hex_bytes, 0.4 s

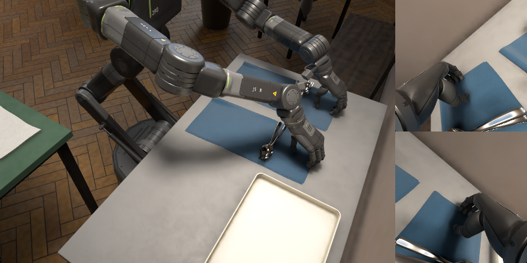R 336 751 568, 0 100 -1, 84 -1 -54, 38, tips 15 20 124, 21 73 125, 4 73 125, -13 74 122, -28 76 109. L 459 751 766, 0 100 0, -85 0 53, 38, tips 15 -20 124, 21 -73 125, 4 -73 125, -12 -74 122, -27 -76 109. Base. Camera 767, 1 75 66, 100 -1 0

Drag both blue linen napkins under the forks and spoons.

80080280D800800800BB97FF8128018007D88008017D58008007C38007FF7CE8007FF80581A800800800BEF8007EA8017FF82880080082A80080083D8007FF83D800800800800
